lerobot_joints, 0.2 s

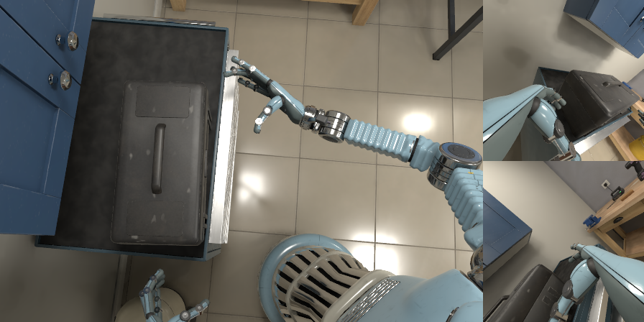R joints 23 39 -40 77 41 12 94, 619 -114 117, 23 97 -4, 97 -23 -3, 108, tips 16 9 119, 29 204 87, 6 186 121, -18 201 95, -28 167 90. L joints 58 106 -118 130 -74 -30 -129, 360 292 138, 20 -87 -45, -88 -36 32, 108, tips 16 -23 126, 25 -155 127, 7 -155 127, -11 -156 122, -28 -156 103. Torso joints 587. Camera 356 117 1111, 15 -13 -98, -64 -76 0
{"right_j1.pos": 23.4, "right_j2.pos": 38.6, "right_j3.pos": -39.7, "right_j4.pos": 77.1, "right_j5.pos": 40.9, "right_j6.pos": 11.8, "right_j7.pos": 94.3, "right_grip.pos": 100, "right_thumb_x.pos": 15.9, "right_thumb_y.pos": 9.2, "right_thumb_z.pos": 119.0, "right_index_x.pos": 29.2, "right_index_y.pos": 204.3, "right_index_z.pos": 86.7, "right_middle_x.pos": 5.8, "right_middle_y.pos": 186.1, "right_middle_z.pos": 120.5, "right_ring_x.pos": -18.2, "right_ring_y.pos": 201.0, "right_ring_z.pos": 95.1, "right_little_x.pos": -28.3, "right_little_y.pos": 167.4, "right_little_z.pos": 90.5, "left_j1.pos": 58.1, "left_j2.pos": 106.4, "left_j3.pos": -117.9, "left_j4.pos": 129.7, "left_j5.pos": -73.7, "left_j6.pos": -30.0, "left_j7.pos": -128.7, "left_grip.pos": 100, "left_thumb_x.pos": 16.1, "left_thumb_y.pos": -22.8, "left_thumb_z.pos": 126.3, "left_index_x.pos": 24.9, "left_index_y.pos": -155.2, "left_index_z.pos": 127.3, "left_middle_x.pos": 6.5, "left_middle_y.pos": -155.1, "left_middle_z.pos": 127.3, "left_ring_x.pos": -11.4, "left_ring_y.pos": -155.9, "left_ring_z.pos": 122.4, "left_little_x.pos": -28.0, "left_little_y.pos": -155.7, "left_little_z.pos": 103.1, "t1.pos": 587.4}

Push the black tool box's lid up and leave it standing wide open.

{"right_j1.pos": 24.9, "right_j2.pos": 34.0, "right_j3.pos": -41.8, "right_j4.pos": 68.6, "right_j5.pos": 39.6, "right_j6.pos": 19.7, "right_j7.pos": 94.1, "right_grip.pos": 100, "right_thumb_x.pos": 16.0, "right_thumb_y.pos": 9.4, "right_thumb_z.pos": 119.2, "right_index_x.pos": 29.0, "right_index_y.pos": 203.8, "right_index_z.pos": 87.6, "right_middle_x.pos": 5.8, "right_middle_y.pos": 186.1, "right_middle_z.pos": 120.6, "right_ring_x.pos": -18.1, "right_ring_y.pos": 201.0, "right_ring_z.pos": 95.5, "right_little_x.pos": -28.0, "right_little_y.pos": 167.5, "right_little_z.pos": 90.4, "left_j1.pos": 56.2, "left_j2.pos": 103.8, "left_j3.pos": -118.9, "left_j4.pos": 129.4, "left_j5.pos": -71.7, "left_j6.pos": -33.5, "left_j7.pos": -131.4, "left_grip.pos": 100, "left_thumb_x.pos": 16.1, "left_thumb_y.pos": -22.8, "left_thumb_z.pos": 126.3, "left_index_x.pos": 24.9, "left_index_y.pos": -155.3, "left_index_z.pos": 127.3, "left_middle_x.pos": 6.5, "left_middle_y.pos": -155.1, "left_middle_z.pos": 127.3, "left_ring_x.pos": -11.4, "left_ring_y.pos": -155.9, "left_ring_z.pos": 122.4, "left_little_x.pos": -28.0, "left_little_y.pos": -155.7, "left_little_z.pos": 103.1, "t1.pos": 587.5}
